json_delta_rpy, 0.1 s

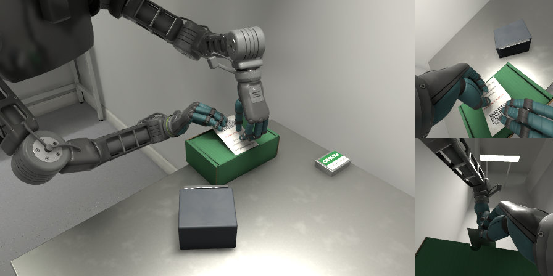R 551 84 107, 97 18 -14, 17 -21 96, 0, tips 15 43 124, 19 53 125, 4 54 125, -12 51 121. L 617 67 110, -25 14 -96, -78 55 29, 13, tips 15 -32 124, 21 -60 125, 4 -61 125, -12 -61 122. Camera 882 -613 630, -38 70 -60, 88 48 0

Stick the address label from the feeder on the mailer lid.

{"right": {"position": {"x": -1.3, "y": 0.6, "z": 0.1}, "rotation": {"roll": 0.0, "pitch": 0.0, "yaw": 0.5}}, "left": {"position": {"x": -0.8, "y": -0.3, "z": -1.9}}}
